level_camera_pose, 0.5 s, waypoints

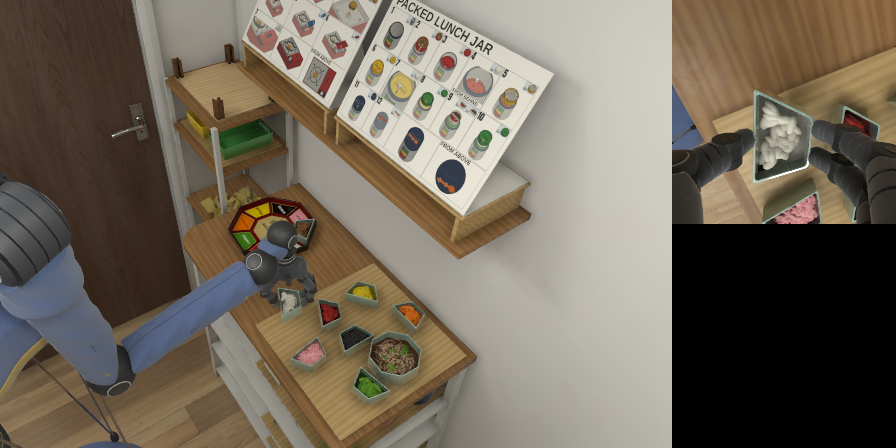R -76 1268 1021, 6 100 5, 98 -7 18, 54, tips 0 -40 176, 15 36 178, -15 36 178. Base. Camera 1369, 3 69 72, 100 -4 0
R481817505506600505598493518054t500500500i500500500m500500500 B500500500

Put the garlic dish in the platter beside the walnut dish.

R479817529503600504567495574039t500515497i500488497m500488498
